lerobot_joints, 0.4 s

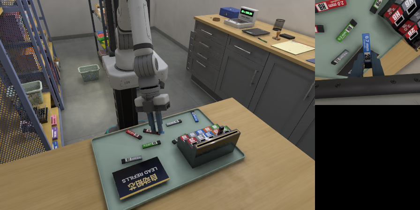R joints 6 27 118 26 9 10, 615 -42 977, 45 2 -89, 57 76 31, 15. Torso joints 552. Base. Camera 1066 -228 1460, -73 30 -61, 36 93 2
{"j1.pos": 5.9, "j2.pos": 27.3, "j3.pos": 118.1, "j4.pos": 25.6, "j5.pos": 9.2, "j6.pos": 10.0, "grip.pos": 14, "t1.pos": 552.2, "forward.pos": 0.0, "left.pos": 0.0, "turn_left.pos": 0.0}

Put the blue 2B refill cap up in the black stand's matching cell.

{"j1.pos": -4.5, "j2.pos": 26.3, "j3.pos": 119.6, "j4.pos": 25.8, "j5.pos": -5.2, "j6.pos": 5.4, "grip.pos": 11, "t1.pos": 552.2, "forward.pos": 0.0, "left.pos": 0.0, "turn_left.pos": 0.0}
